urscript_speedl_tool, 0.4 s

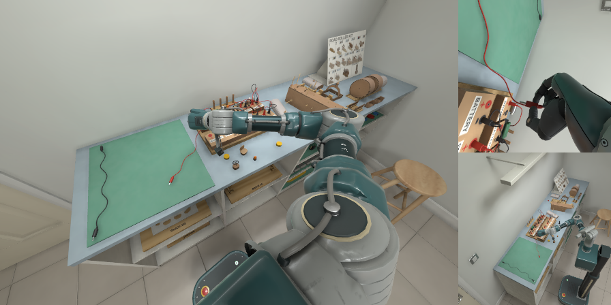R -117 440 514, 3 58 81, -100 4 1, 1, tips 18 34 106, 19 56 108, 7 45 64, -10 43 57, -22 41 52. Base. Head -36 52. Camera 1397, 0 79 62, 100 0 0

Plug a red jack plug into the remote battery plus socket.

speedl(in_tool([0.050, -0.041, 0.099, 0.35, -0.12, 0.32]), a=5)
rq_move(254)
set_thumb([0.000, 0.000, 0.000])
set_index([0.000, 0.000, 0.000])
set_middle([0.000, 0.000, 0.000])
set_ring([0.000, 0.000, 0.000])
set_little([0.000, 0.000, 0.000])
set_base([0.000, 0.000, 0.000])
set_head([0.00, 0.00])
